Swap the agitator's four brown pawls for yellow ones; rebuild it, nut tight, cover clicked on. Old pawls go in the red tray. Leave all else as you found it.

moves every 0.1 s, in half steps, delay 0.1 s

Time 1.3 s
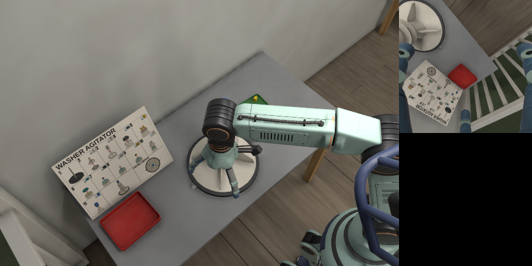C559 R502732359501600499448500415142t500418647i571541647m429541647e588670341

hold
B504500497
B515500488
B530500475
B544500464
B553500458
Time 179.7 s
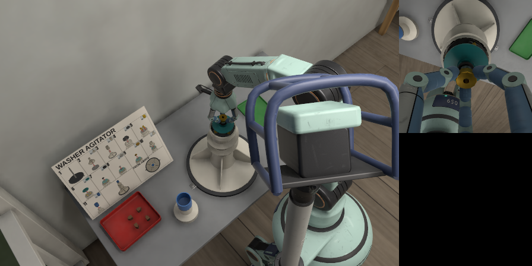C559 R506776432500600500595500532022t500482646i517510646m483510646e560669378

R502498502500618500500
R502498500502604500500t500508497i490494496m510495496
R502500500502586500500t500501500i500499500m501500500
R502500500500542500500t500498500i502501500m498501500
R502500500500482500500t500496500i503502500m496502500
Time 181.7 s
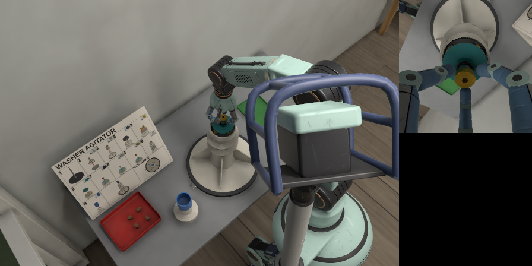C559 R507776432500600500413500550035t500475646i522513647m478513646e560669378

R500500500500384498500
R500500500500382500500
R500500500500382500500
R500500500500384498500
R500500500500384498500
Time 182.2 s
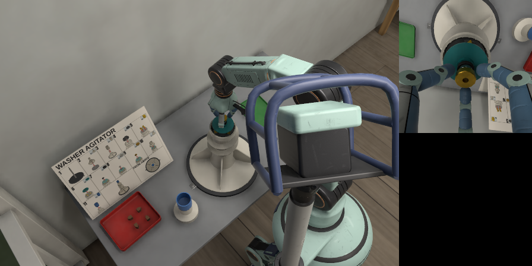C559 R507776432500600500424500435035t500475646i522513647m478513646e560669378

R500500500500384498500
R500500500500384500500
R500500500500382500500
R500500500502382500500
R500500500502396498500t500504500i496497500m504498500
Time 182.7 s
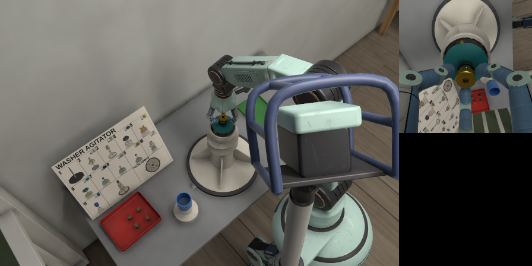C559 R507776432500600500524500403035t500475646i522513647m478513646e560669378

R500500500500416498500
R500500500500446500500i496497500
R500500500500476500500t500504500i496498500m504498500
Rt500499500i498499499m501499500
Rt500504498i493496496m506496497
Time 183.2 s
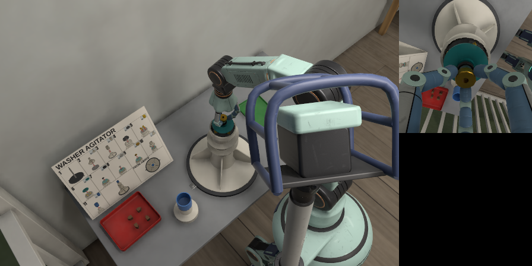C559 R507776432500600500555500416027t500479646i518511647m481511647e560669378

Rt500509496i487492493m512493494
R500500502500516500500t500513494i482489490m517490490
R500498502500542500500
R500498502500570502500t500509496i486492493m513492493
R500498502500598502500t500510495i484491491m514491492
R500498500500612500500t500512495i482489490m516489491
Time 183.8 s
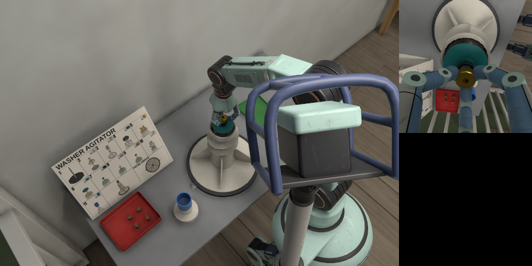C559 R507776432500600500518500402023t500481645i517510646m483511646e560669378

R498498500500618500500t500513494i481489489m517488490
R500498502500618502500
R500498502500618502500
R500498500500618500500
R500498500500618500500
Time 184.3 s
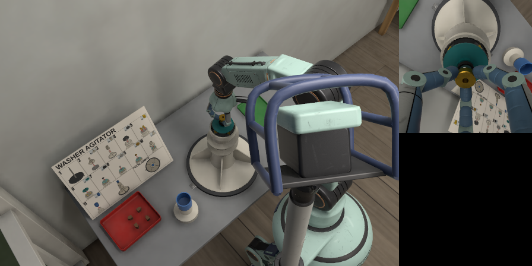C559 R507776432500600500413500450023t500481645i517510646m484510645e560669378

R500498502500616502500
R500498500500618502500
R500498500500618502500
R500500500500618502500
R500498500500618502500
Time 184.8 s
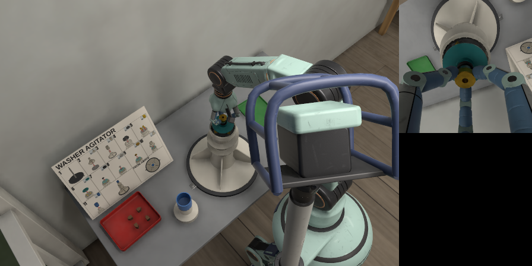C559 R507776432500600500417500556023t500480645i516510646m483510645e560669378

R500498500500618502500
R500500500500618500500
R500498500500618500500
R500498500500616502500
R500498500500616502500
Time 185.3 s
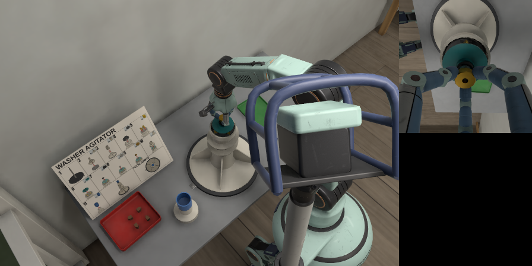C559 R507776432500600500514500599023t500480645i516510646m483510646e560669378

R500498500500618502500
R498498500500618500500
R498498500500616500500
R498498500500618502500
R500498500502616502500
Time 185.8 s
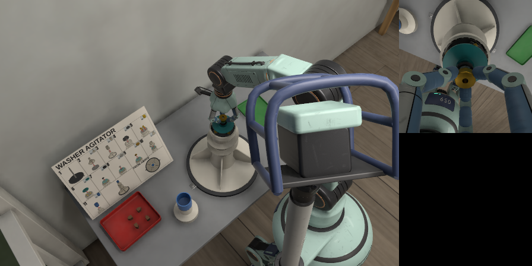C559 R507777432500600500591500541023t500481645i516510646m483510646e560669379

R498498500500618500500
R498498500500606500500t500507497i491494495m509494495
R498500502500584500500t500500499i499500500m500499500
Rt500498500i502501500m498501500
R500498500500484500500t500496500i503502500m497501500
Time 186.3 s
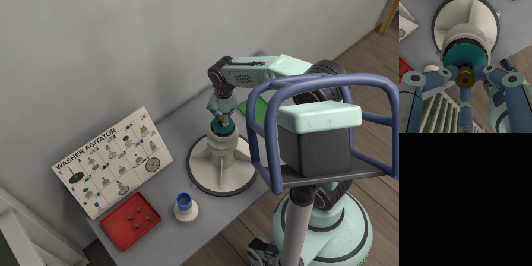C559 R507777432500600500588500452025t500480645i517511646m482511646e560669379

R500500500500436500500
R500500500500408500500t500499500
R500500500500394498500i501500500
R500500500500394498500t500499500i502500500m499501500
R500500500500394500500t500498501m498501500
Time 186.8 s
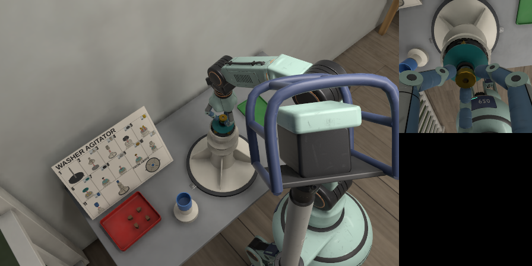C559 R507776432501600500598499522031t500477645i520513646m480512646e560669379

R500500500500392500500i502500500
R500500500500392500500t500498501
R500500500500392500500m499500501
R500500500500394498500
R500500500500394498500
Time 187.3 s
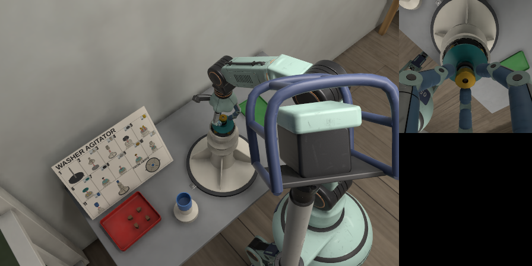C559 R507776432500600500532500595035t500475646i522513646m478513646e560669378

R500500500500392500500
R500500500500394500500
R500500500500392498500
R500500500500392498500
R500500500500394500500
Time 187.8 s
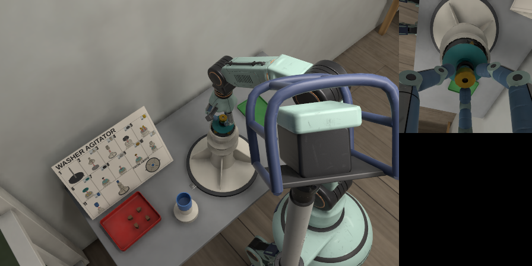C559 R507776432500600500436500576035t500474646i522513646m477513647e560669378

R500500500500394500500
R500500500500392498500
R500500500500392498500
R500500500500392500500
R500500500500392500500
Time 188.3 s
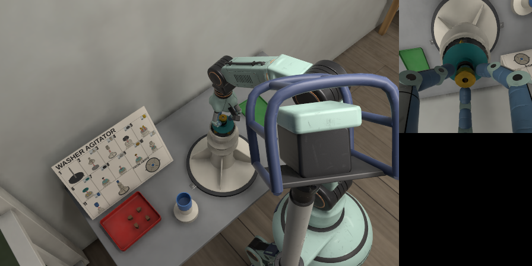C559 R507776432500600500401500485035t500474646i522513646m477513647e560669378

R500500500500404498500t500505500i496498500m505498499
R500500500500420498500
R500500500500446500500m505498500
R500500500500476500500t500500501i496498500m504498500
Rt500503499i497498499m502498499
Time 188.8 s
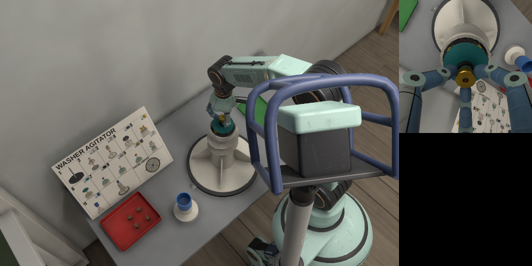C559 R507776432500600500436500423027t500478647i519511646m481511647e560669379

Rt500507497i492495496m508495496
Rt500510495i489493494m512494494
R500500500500514500500t500511495i487493493m513493493
R500500500500540500500
R500500500500570500500
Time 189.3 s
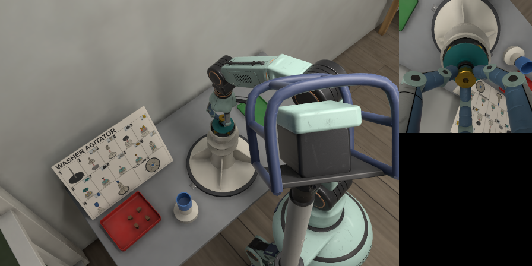C559 R507777432500600500426500433023t500480646i517510646m483510646e560669379

R500498500500592502500
R500498500500604502500i486493493m513493493
R500500500500608500500t500512495i484492492m515492492
R500500500500608500500t500514494i482491490m517491491
R500498500500608502500t500514493i481490489m517491490
